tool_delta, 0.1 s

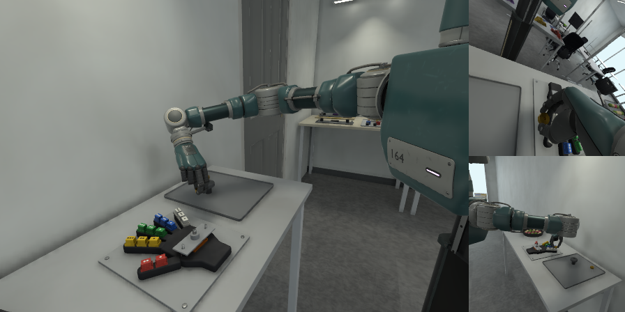R -118 308 628, 2 100 -4, 51 -4 -86, 17, tips 15 30 124, 25 62 126, 6 63 125, -10 40 58, -21 40 52. Base. Camera 407, -1 31 95, 100 3 0

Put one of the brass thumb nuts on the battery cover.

R479532502500502460485t503521493i498489497m500491496r500501499l500501499 B500500500
